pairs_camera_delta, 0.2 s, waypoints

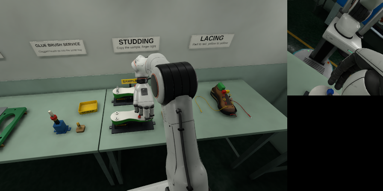R 24 111 795, 1 75 67, 12 66 -74, 22, tips 22 44 176, 34 88 178, 9 88 178, -14 57 90, -31 55 84. Base. Camera 761, 0 -75 -67

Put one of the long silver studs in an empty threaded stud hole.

position x=+0 y=-10 z=-8 rotation rx=+0.0 ry=-0.7 rz=+0.0 grip=-1 thumb thumb_x=+0 thumb_y=+0 thumb_z=+0 index index_x=+1 index_y=+0 index_z=+0 middle middle_x=+0 middle_y=+0 middle_z=+0 ring ring_x=+0 ring_y=+0 ring_z=+3 little little_x=+0 little_y=+0 little_z=+0 | base forward=+0 left=+0 turn_left=+0.0
